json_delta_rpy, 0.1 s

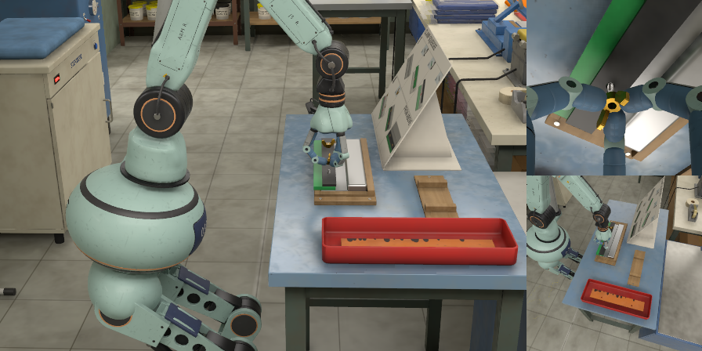R 347 -12 56, -1 1 -100, 100 5 -1, 9, tips 0 -15 132, 11 6 132, -8 5 132. Base. Camera 305 -1723 758, -6 92 -39, 100 6 -2

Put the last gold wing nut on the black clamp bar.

{"arm": {"position": {"x": 0.5, "y": -1.0, "z": -3.6}, "rotation": {"roll": 0.6, "pitch": 0.4, "yaw": 1.7}, "grip": 0.00}}
